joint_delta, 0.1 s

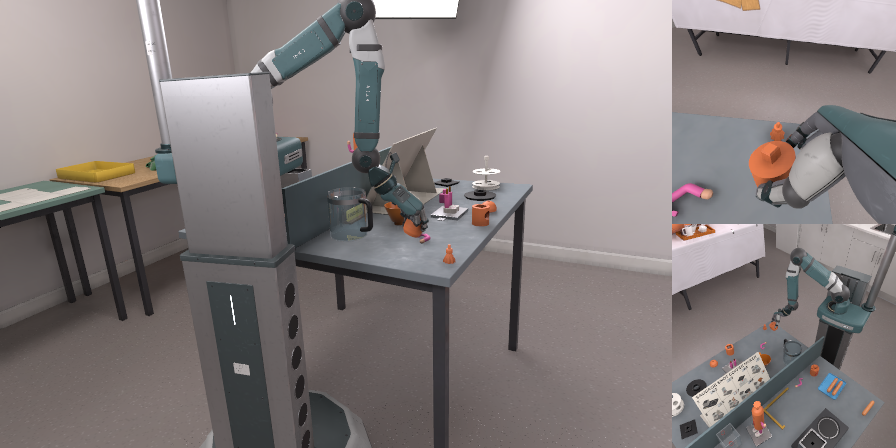R joints 76 50 135 -39 58, 195 -399 104, 54 -6 -84, -50 -83 -26, 32, tips 17 13 125, 14 76 125, 7 45 63. Torso joints 785. Base. Camera -1087 -637 536, 89 33 -31, 33 -94 -7

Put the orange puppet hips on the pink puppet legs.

R500435412809468485t502540489i507462487m500500500 B500500500
